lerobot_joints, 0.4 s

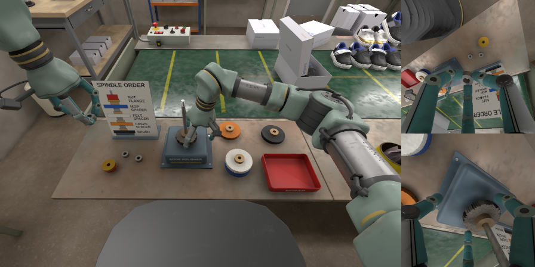R joints 77 15 -82 89 -130 100 131, 510 19 882, 0 21 -98, -1 98 21, 106, tips 0 -61 147, 52 31 147, -53 31 147. L joints 104 62 -86 111 -111 117 103, 430 295 1063, 0 -17 -99, 0 99 -17, 19, tips 0 16 144, 17 -10 146, -14 -8 144. Torso joints 354. Base. Head 0 50. Camera 103 2 1384, 64 0 -77, 0 -100 0
{"right_j1.pos": 77.0, "right_j2.pos": 15.5, "right_j3.pos": -81.7, "right_j4.pos": 88.7, "right_j5.pos": -129.7, "right_j6.pos": 99.9, "right_j7.pos": 130.6, "right_grip.pos": 74, "right_thumb_x.pos": 0.0, "right_thumb_y.pos": -60.7, "right_thumb_z.pos": 146.7, "right_index_x.pos": 52.5, "right_index_y.pos": 30.7, "right_index_z.pos": 146.8, "right_middle_x.pos": -52.6, "right_middle_y.pos": 30.6, "right_middle_z.pos": 146.7, "left_j1.pos": 104.3, "left_j2.pos": 61.8, "left_j3.pos": -85.8, "left_j4.pos": 111.4, "left_j5.pos": -110.9, "left_j6.pos": 117.1, "left_j7.pos": 103.3, "left_grip.pos": 13, "left_thumb_x.pos": 0.0, "left_thumb_y.pos": 16.4, "left_thumb_z.pos": 144.3, "left_index_x.pos": 17.3, "left_index_y.pos": -9.5, "left_index_z.pos": 145.5, "left_middle_x.pos": -13.6, "left_middle_y.pos": -8.3, "left_middle_z.pos": 144.3, "t1.pos": 354.0, "forward.pos": 0.0, "left.pos": 0.0, "turn_left.pos": 0.0, "pan.pos": 0.0, "tilt.pos": 50.0}

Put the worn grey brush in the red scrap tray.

{"right_j1.pos": 77.0, "right_j2.pos": 15.5, "right_j3.pos": -81.6, "right_j4.pos": 88.7, "right_j5.pos": -129.7, "right_j6.pos": 99.9, "right_j7.pos": 130.6, "right_grip.pos": 72, "right_thumb_x.pos": 0.0, "right_thumb_y.pos": -56.2, "right_thumb_z.pos": 146.6, "right_index_x.pos": 49.0, "right_index_y.pos": 28.8, "right_index_z.pos": 146.8, "right_middle_x.pos": -49.1, "right_middle_y.pos": 28.6, "right_middle_z.pos": 146.7, "left_j1.pos": 104.3, "left_j2.pos": 61.7, "left_j3.pos": -85.8, "left_j4.pos": 111.4, "left_j5.pos": -110.9, "left_j6.pos": 117.1, "left_j7.pos": 103.3, "left_grip.pos": 3, "left_thumb_x.pos": 1.0, "left_thumb_y.pos": 11.3, "left_thumb_z.pos": 142.0, "left_index_x.pos": -4.6, "left_index_y.pos": -1.4, "left_index_z.pos": 132.7, "left_middle_x.pos": 4.4, "left_middle_y.pos": -6.2, "left_middle_z.pos": 135.3, "t1.pos": 354.0, "forward.pos": -0.1, "left.pos": 0.0, "turn_left.pos": 0.0, "pan.pos": 0.0, "tilt.pos": 49.9}
